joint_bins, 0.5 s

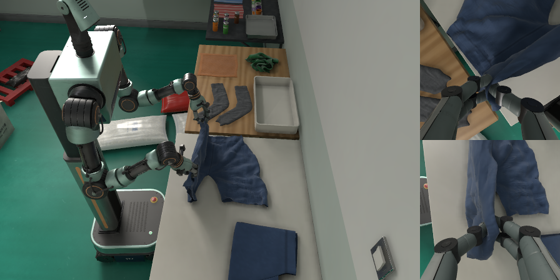R joints -8 12 130 26 -98 19, 423 -205 212, 35 27 -90, 94 -16 32, 0, tips 0 -8 145, 12 4 146, -12 5 147. L joints 3 -8 111 0 -97 44, 484 172 161, 29 -14 -95, -69 -72 -10, 0, tips 0 6 145, 12 -5 148, -12 -7 144. Torso joints 832. Base. Camera 467 -1025 1336, 3 67 -74, 100 -3 1

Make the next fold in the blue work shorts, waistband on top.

127 128 129 128 128 128 0 128 128 128 128 128 128 128 128 128 127 128 130 128 128 128 0 128 128 128 128 128 128 128 128 128 128 194 122 128
